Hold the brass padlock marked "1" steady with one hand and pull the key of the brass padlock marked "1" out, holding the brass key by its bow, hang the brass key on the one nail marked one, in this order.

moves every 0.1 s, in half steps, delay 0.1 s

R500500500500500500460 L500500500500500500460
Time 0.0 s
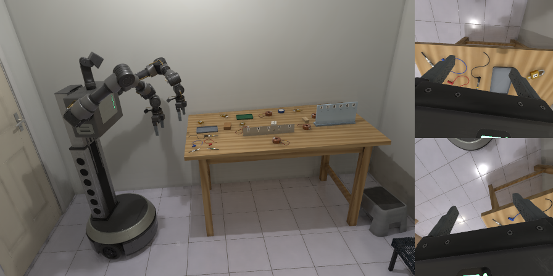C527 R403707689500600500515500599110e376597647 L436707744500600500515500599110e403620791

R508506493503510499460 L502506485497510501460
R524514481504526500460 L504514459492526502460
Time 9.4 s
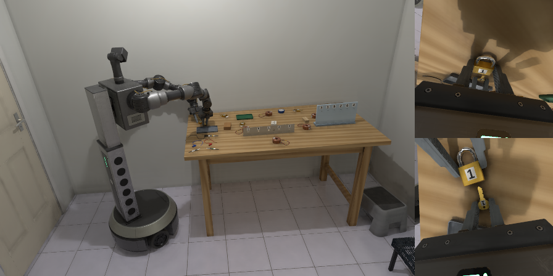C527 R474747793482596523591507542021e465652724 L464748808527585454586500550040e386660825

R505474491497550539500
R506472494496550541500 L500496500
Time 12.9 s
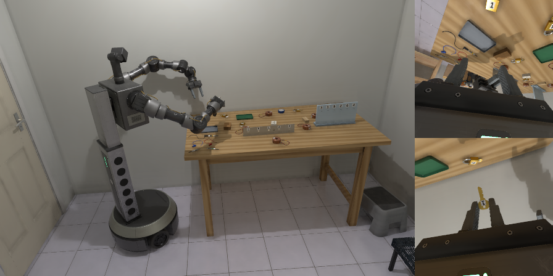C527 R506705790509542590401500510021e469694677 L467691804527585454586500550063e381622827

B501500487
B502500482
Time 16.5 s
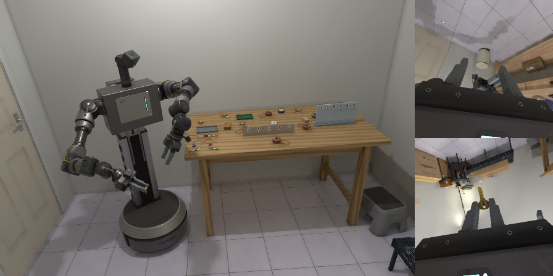C527 R402705523587542475527500596021e294695580 L422691559450585481535500406063e458622637

B508500429
B508500432
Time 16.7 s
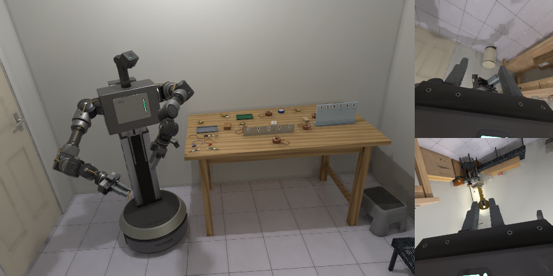C527 R387705519585542468535499594021e287695583 L410691553449585485528500404063e454622630

B507500436
B507500439
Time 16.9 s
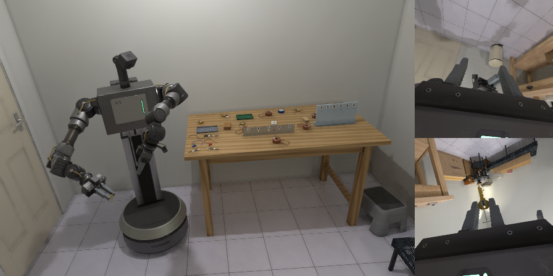C527 R369705515581542460544499590021e276695589 L395691547448585490518500402063e447622620

R502500501 L502500501 B506500445
B506501449
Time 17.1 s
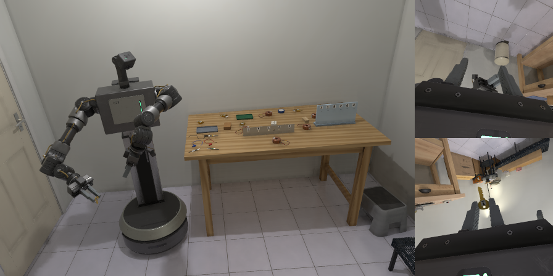C527 R352705514577542453552500585021e266695595 L381691543447585495509500400063e439622611

B505501454
B505501458
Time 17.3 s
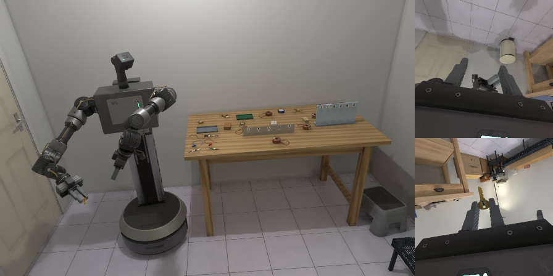C527 R338705513574542447559499581021e259695601 L369691540447585499501500400063e432622604

B505501463
B504501468
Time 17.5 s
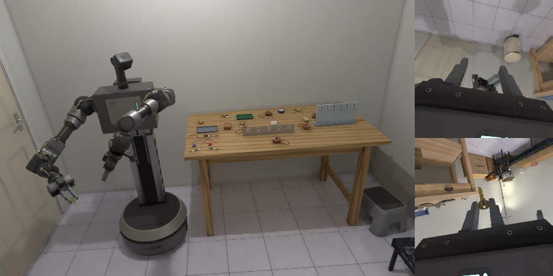C527 R326705514570542442564500577021e253695607 L359691539447585503495500400063e426622598

R503500499 B503501473
L502498501 B503501478
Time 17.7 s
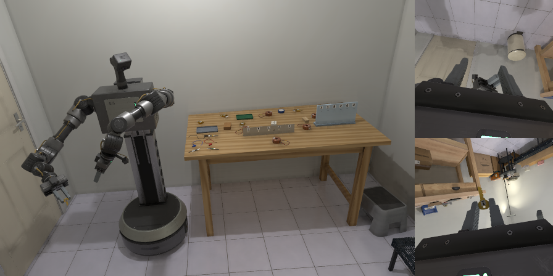C527 R317705515567542439567500574021e248695611 L351691538447585505490500400063e421622594

L503498502 B502501484
R504498500500498500500 L504500500 B501501489
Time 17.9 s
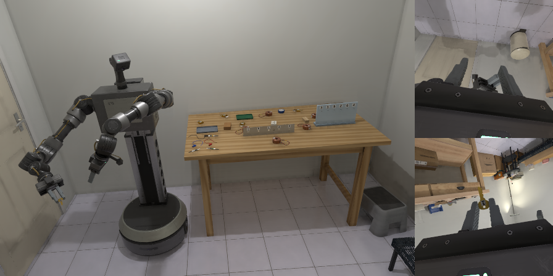C527 R310705516565542437570500572021e245695615 L346691538447585507487500401063e417622591

B501501495
B502501500
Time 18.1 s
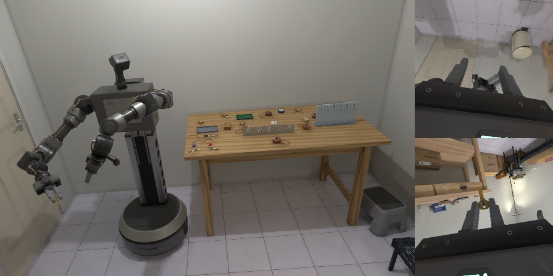C527 R307705517564542436571499570021e243695617 L343691538447585508485500401063e415622590

B504501504
R501500498 B507501509
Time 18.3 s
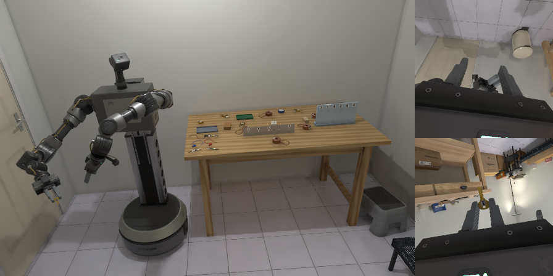C527 R307705517564542436571500571021e243694616 L342691538447585508485500401063e415622589

B510501513
B514501516
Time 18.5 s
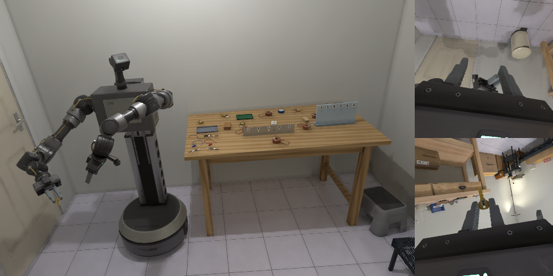C527 R311705513566542437569500572021e246694610 L346691536447585507487500401063e418622589

B518501519
B522501522
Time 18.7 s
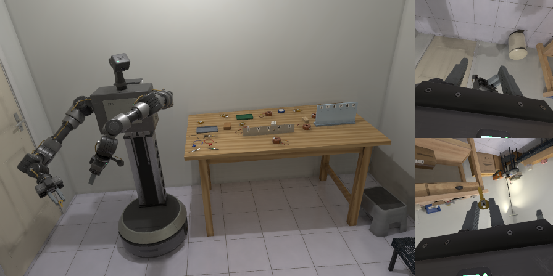C527 R316705510567542439567500574021e248694606 L351691533447585505490500401063e420622588

R503502499 L503500499 B526501526
B529501529
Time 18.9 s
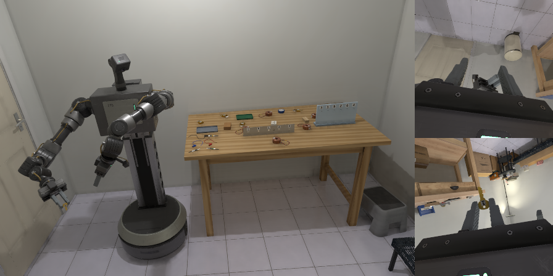C527 R325705504570542442564500577021e252694597 L358691528447585503494500400063e425622586

B532501533
B535501537
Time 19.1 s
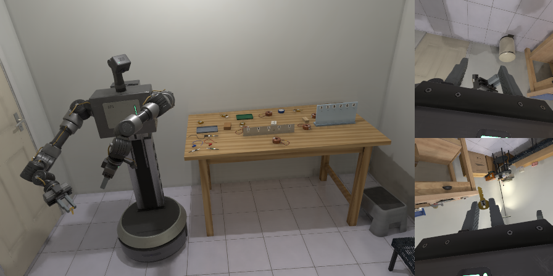C527 R336705496573542446559500581021e258694585 L368691522447585500500500400063e432622584

B538501541
R503500499 B541501546
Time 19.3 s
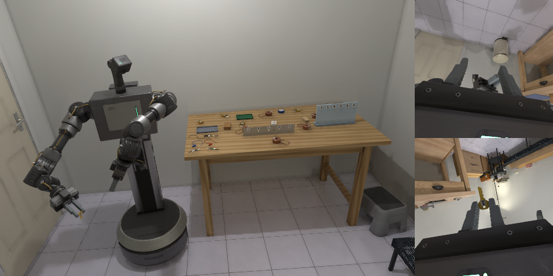C527 R354705485577542453552500585021e271694563 L384691514447585495508500400063e444622581

L503500499 B545502552
B548502556
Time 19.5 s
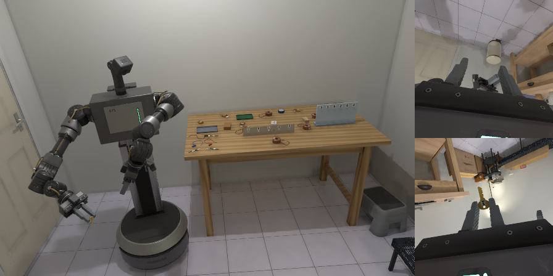C527 R367705478580542457547499588021e277694555 L394691509447585492514500401063e449622580

R505500498 B550502559
B552502563
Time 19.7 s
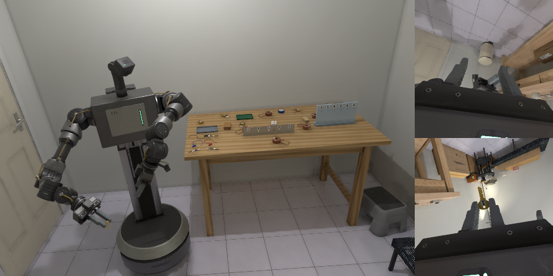C527 R393705468584542467537499593021e299694529 L417691501449585486525500403063e466622578

B555503568
B557503572
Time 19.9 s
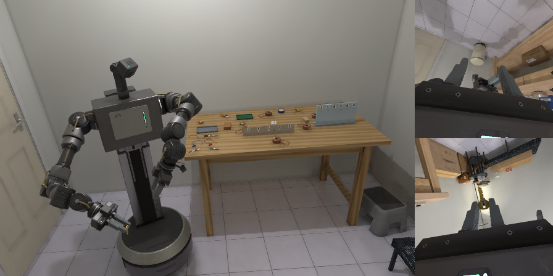C527 R411705462587542473530499596021e308694521 L432691498450585483532500405063e472622578

B559503574
L505502503 B560503575
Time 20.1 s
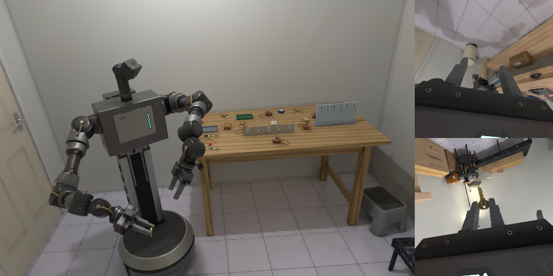C527 R437705457589542483519499598021e329694504 L454691495452585477543500410063e485622579

B562504580
B563504582
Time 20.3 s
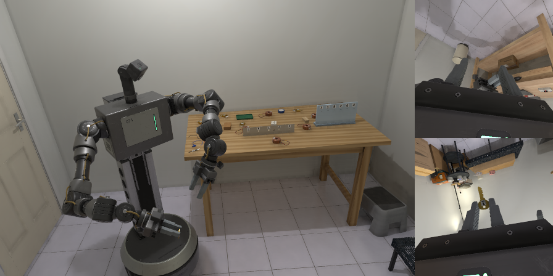C527 R465705455591542494507499600021e352694489 L478691494455585472553500415063e499622581

R502498505 B565505584
B565505584
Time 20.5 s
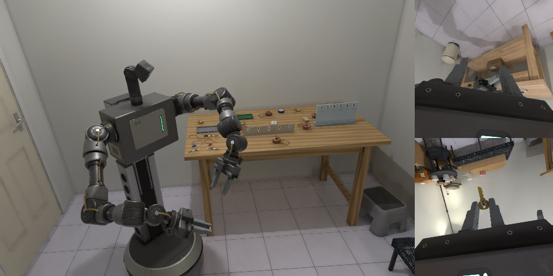C527 R495705456591542505495499600021e379694476 L503691497459585466563500423063e513622586

B567505586
B568505585
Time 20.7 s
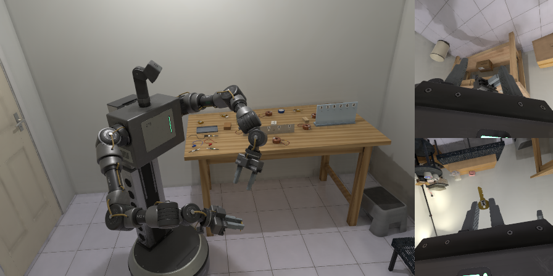C527 R526705462589542517482499598021e408694466 L528691504464585461573500431063e527622593

B566505585
B567506587
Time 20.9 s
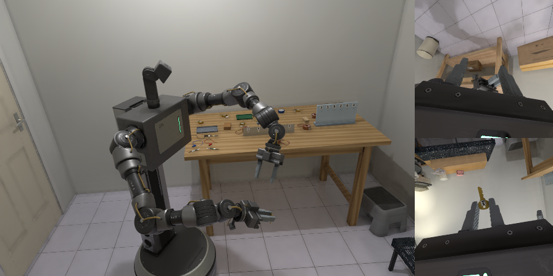C527 R556705471586542528469499595021e438694460 L553691513469585457581500441063e540622601

B567506586
B567506585
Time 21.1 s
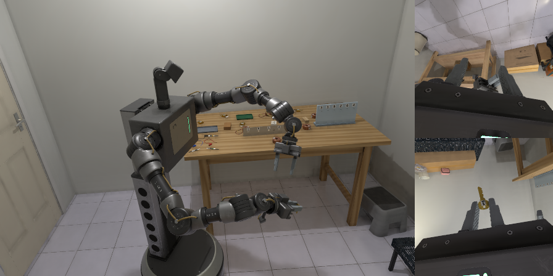C527 R585705485582542540457499590021e470694458 L577691526475585453588500453063e552622612

B567506584
B566506583
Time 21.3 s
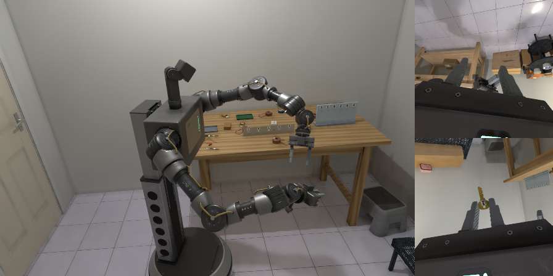C527 R612705503576542550445499584021e502694461 L598691542481585450594500465063e562622623

B564506580
B563505579
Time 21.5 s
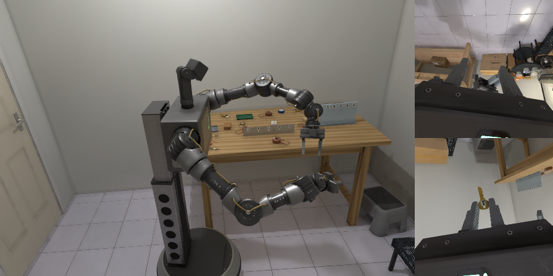C527 R636705523569542559435499576021e532694467 L618691560488585448597500477063e571622636

B562505576
B560505574
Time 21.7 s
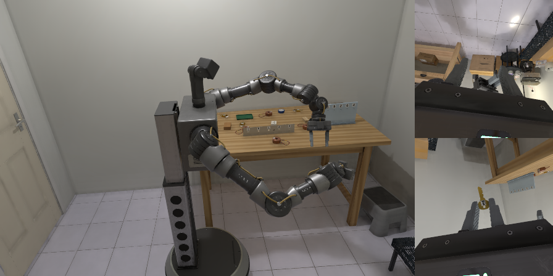C527 R657705546560542568426499567021e560694477 L633691580495585447599500490063e578622650

B558505571
B556504567
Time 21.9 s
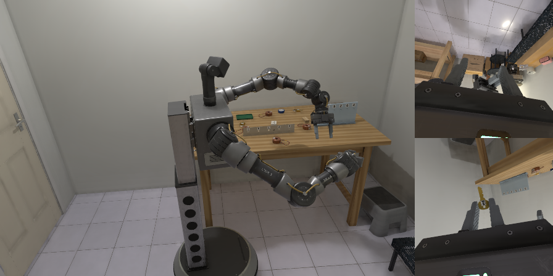C527 R674705570552542574418499557021e586694490 L646691601501585447600500502063e583622663

L497498501 B553504564
R497496498 B552504563
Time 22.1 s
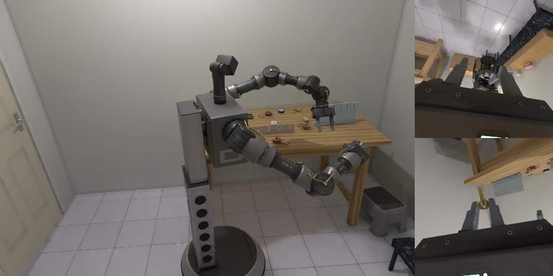C527 R689705599541542581411499546021e618694511 L658691626508585447599500515063e587622682

B549503559
B546503554
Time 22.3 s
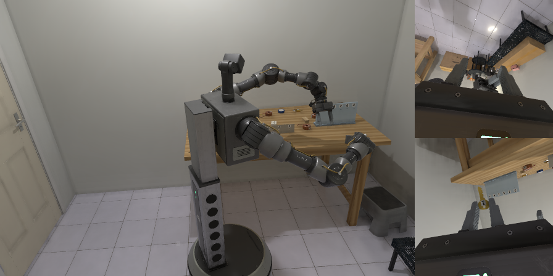C527 R696705616535542584408499538021e628694520 L662691641512585448597500523063e587622688

B544503552
B540502547
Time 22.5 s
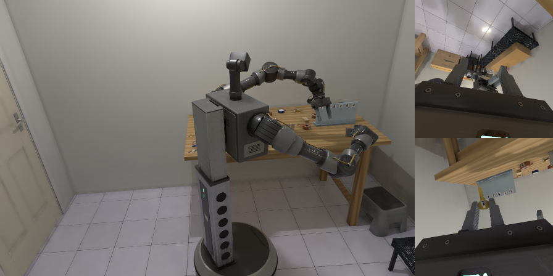C527 R702705638527542587405499530021e644694535 L667692660517585450595500532063e587622700

B538502543
R499498497 L499498497 B534502539
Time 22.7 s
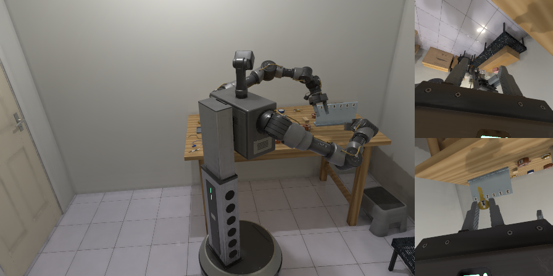C527 R706705657520542588402499522021e656694550 L669691676521585451592500540063e587622709

B530501534
R499498497 B527501529
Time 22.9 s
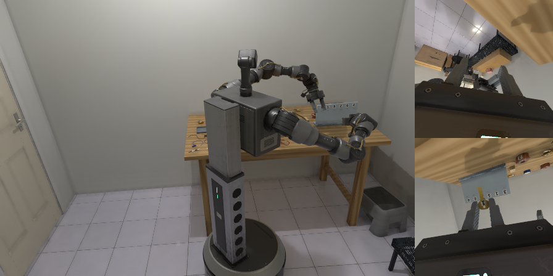C527 R708705674513542590401499515021e666694564 L670691690525585453589500546063e585622717

B525501526
L499498497 B521500522
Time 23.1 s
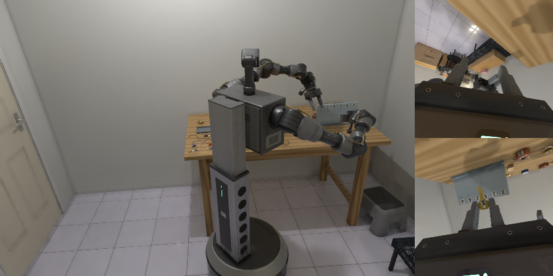C527 R710705687509542590400499510021e673694574 L670691701527585454586500551063e584622724

B516500516
R500498496 L500498496 B513500515
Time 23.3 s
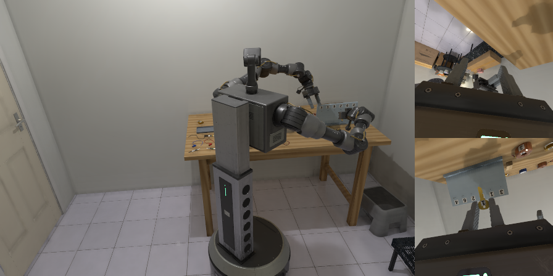C527 R710705697505542590400499506021e678694583 L670691709529585455584500554063e584622728

B509500512
B505500508
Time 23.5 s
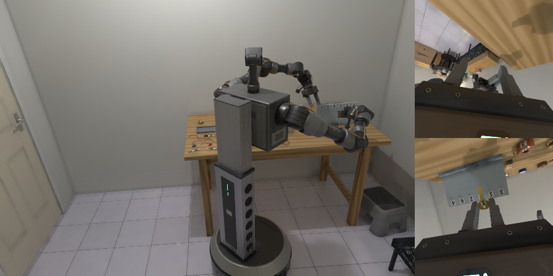C527 R711705702503542591400499504021e681694587 L671691714530585456583500556063e583622731

hold
hold
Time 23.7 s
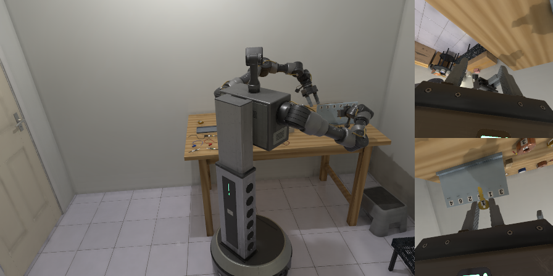C527 R711705704502542591400499503021e682694589 L671691716530585456582500557063e583622732

B500500500
B503500506
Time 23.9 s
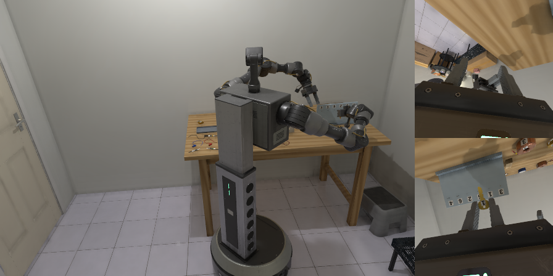C527 R711705704502542591400499503021e682694590 L671691716530585456582500557063e583622732

B509500520
R499502506 L499502506 B514500534
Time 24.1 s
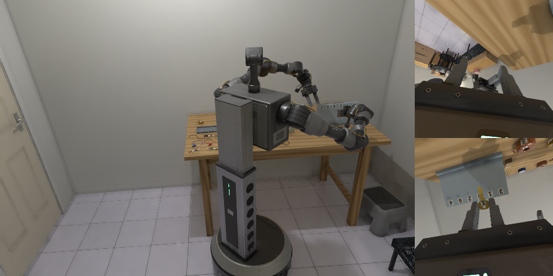C527 R710705705502542591400500502021e682694591 L670691716531585457582500557063e583622733

B515500535
B512500525
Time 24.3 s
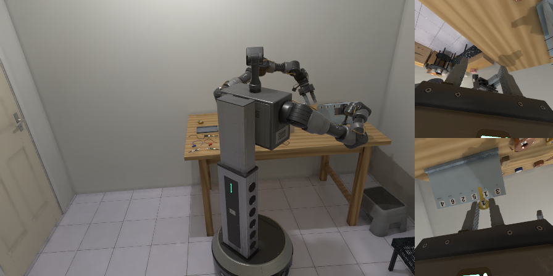C527 R706705719495542591400499495021e687694605 L666691728533585459578500563063e576622739

hold
R502496488 L502494488
